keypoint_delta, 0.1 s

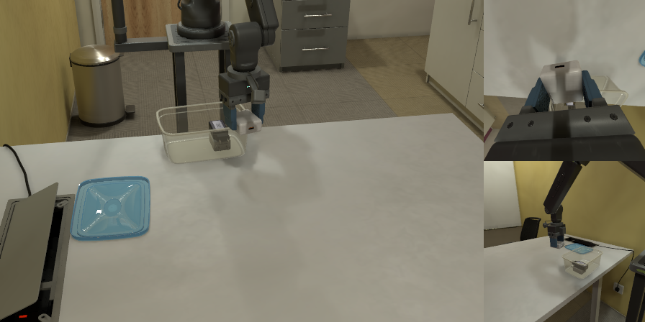R 3 587 1209, 0 100 0, -89 0 -45, 53. Camera 721, 0 50 87, 100 0 0

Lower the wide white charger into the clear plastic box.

R456491531493499492508499509
